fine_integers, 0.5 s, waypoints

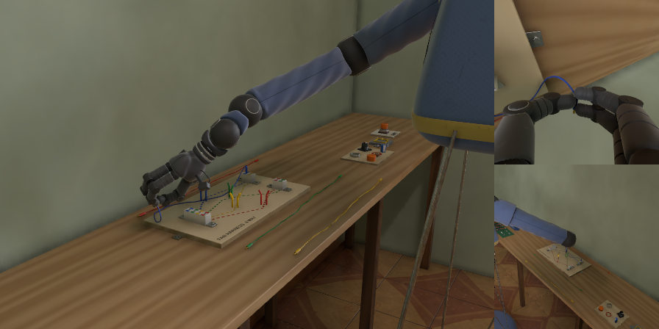R 825 114 99, 59 44 -68, 0 84 55, 0, tips 0 -13 158, 15 5 159, -15 9 160. Base. Camera -66 1033 604, 52 -80 -31, -84 -54 0
82527,11396,9948,2315,24210,7189,0,0,-1285,15810,1517,504,15925,-1517,879,16001,0,0,0

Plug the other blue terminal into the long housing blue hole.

81432,9269,12259,12198,20883,13444,10,0,-674,15411,1517,125,15665,-1517,264,15692,5,-1,3
